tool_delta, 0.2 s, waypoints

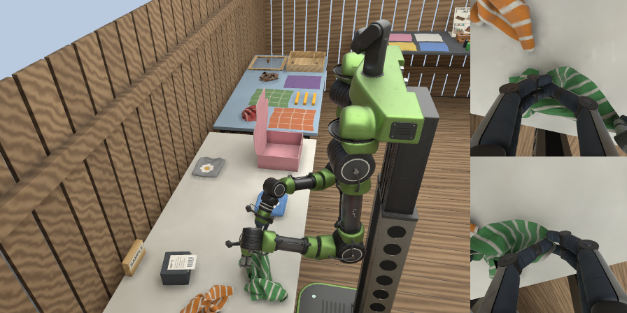R 23 1183 1117, -16 99 4, 50 5 86, 0, tips 0 -3 141, 12 5 143, -12 6 144. L -44 1183 974, -16 99 4, 0 -4 100, 0, tips 0 1 140, 12 -3 143, -12 -3 143. Base. Camera 1299, -4 56 82, 100 7 0

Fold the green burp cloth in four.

R523512475499497498500t500513493i500490495m500488495 L513509474501496503500t500489493i500509495m500511495 B500500500
